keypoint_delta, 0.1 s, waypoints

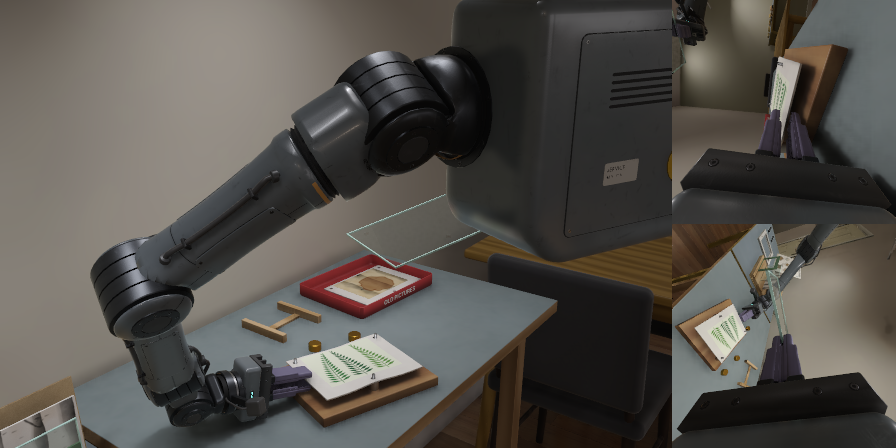R 251 357 1168, -89 21 -41, -19 -98 -8, 2. L -69 640 1066, 84 16 52, -13 99 -9, 14. Base. Camera 682, 0 32 95, 100 1 0

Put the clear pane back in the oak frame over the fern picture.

R500500498498494503500503503 L484495491 B500500500
